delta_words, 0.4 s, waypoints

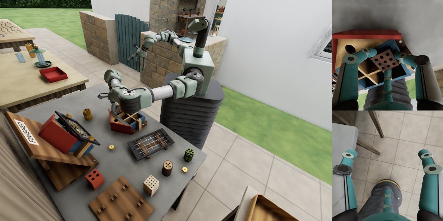R -205 540 1302, -45 88 14, 78 31 54, 142, tips 0 -82 147, 71 41 147, -71 41 147. L -251 659 777, 2 100 -1, -78 2 63, 49, tips 0 26 146, 32 -18 147, -30 -17 147. Base. Camera 738, 7 63 77, 99 -11 0

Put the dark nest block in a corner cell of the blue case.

R right 0t500500500 L right 3 up 36 near 13 tipleft 3 open 22t500516501i510493500m489494500 B500500500
